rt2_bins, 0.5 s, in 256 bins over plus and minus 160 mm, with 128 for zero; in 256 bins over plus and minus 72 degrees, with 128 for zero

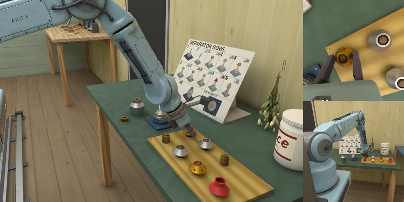R 735 -167 27, 54 -15 -83, -25 -97 1, 46. Base. Camera 287 -787 449, 40 83 -38, 90 -43 0

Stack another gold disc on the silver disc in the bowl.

0 123 153 177 128 128 127 125 128 128 128
